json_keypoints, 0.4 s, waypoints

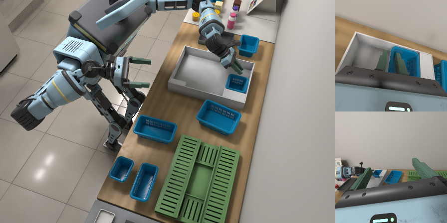R 433 -256 396, 88 47 -7, 47 -88 2, 110. L 697 225 99, 78 7 -62, 17 -98 11, 22. Base. Camera 863 -904 1258, -26 51 -82, 88 48 2
{"right": {"points": [327.3, -312.1, 404.7, 402.7, -198.8, 395.2, 463.5, -313.7, 397.5]}, "left": {"points": [602.9, 217.1, 173.3, 700.1, 204.5, 101.0, 692.9, 245.3, 96.3]}, "base": [0.0, 0.0, 0.000]}

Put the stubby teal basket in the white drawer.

{"right": {"points": [327.0, -311.8, 404.9, 402.5, -198.6, 395.3, 463.3, -313.5, 397.7]}, "left": {"points": [592.1, 295.3, 196.8, 690.9, 267.5, 123.2, 677.2, 344.8, 117.6]}}
